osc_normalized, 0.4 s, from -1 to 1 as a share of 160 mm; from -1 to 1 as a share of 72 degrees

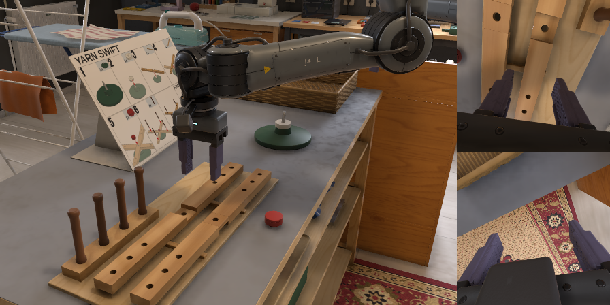R 299 -400 145, 0 0 -100, 0 -100 0, 94. L 292 446 93, 0 0 -100, 96 27 0, 54. Base. Camera -276 1023 503, 59 -69 -42, -76 -65 0

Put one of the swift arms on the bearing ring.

[0.000, 0.000, 0.000, 0.000, 0.000, 0.000, -1.00, -0.028, 0.144, -0.189, -0.003, 0.001, -0.028, -0.14, 0.000, 0.000, 0.000]
